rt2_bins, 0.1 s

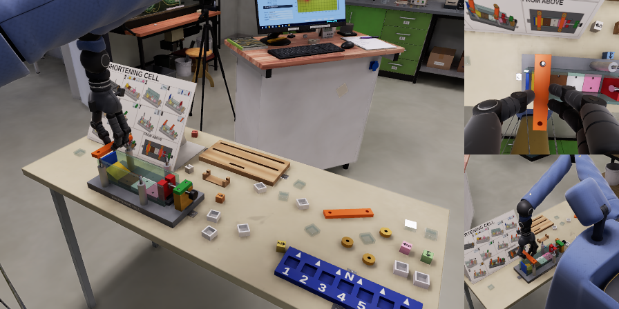R 571 -73 161, 0 -2 -100, -4 -100 2, 23, tips 0 -24 176, 15 21 178, -15 22 177. Base. Camera -102 -865 727, 75 40 -53, 48 -88 2

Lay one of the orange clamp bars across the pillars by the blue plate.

0 128 128 125 128 126 126 242 128 128 128 128 128 128 128 128 128 128 128 128
